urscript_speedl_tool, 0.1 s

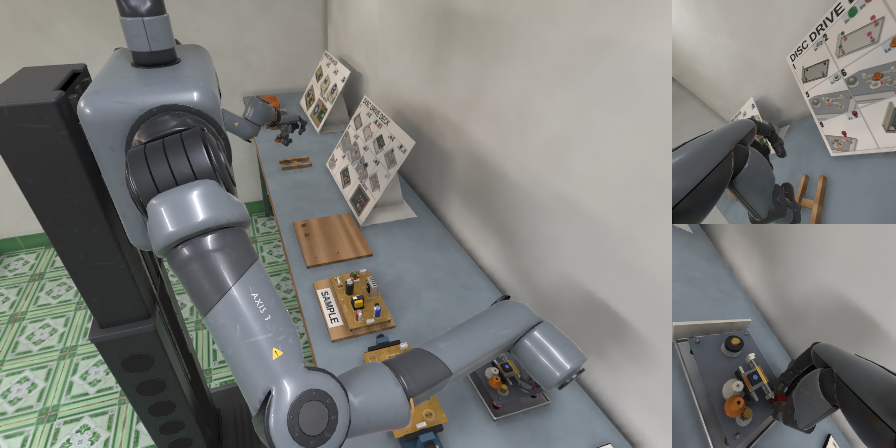R 361 654 394, 0 100 -1, 74 1 68, 10, tips 17 32 123, 25 59 124, 6 58 124, -13 40 66. L -146 564 1274, 11 94 33, -53 33 -78, 20, tips 17 -21 108, 26 -71 109, 6 -44 74, -13 -40 66. Base. Camera 714, 0 60 80, 100 0 0

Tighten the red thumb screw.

speedl(in_tool([0.004, 0.009, 0.004, 0.02, 0.01, 1.48]), a=5) # right
rq_move(255) # right
set_thumb([0.000, 0.010, -0.014]) # right
set_index([0.001, -0.017, -0.009]) # right
set_middle([0.000, -0.012, -0.011]) # right
set_ring([0.000, 0.000, 0.000]) # right
speedl(in_tool([0.000, 0.000, 0.000, 0.00, 0.00, 0.00]), a=5) # left
rq_move(201) # left
set_thumb([0.000, 0.000, 0.000]) # left
set_index([0.000, 0.000, 0.000]) # left
set_middle([0.000, 0.000, 0.000]) # left
set_ring([0.000, 0.000, 0.000]) # left
set_base([0.000, 0.000, 0.00])
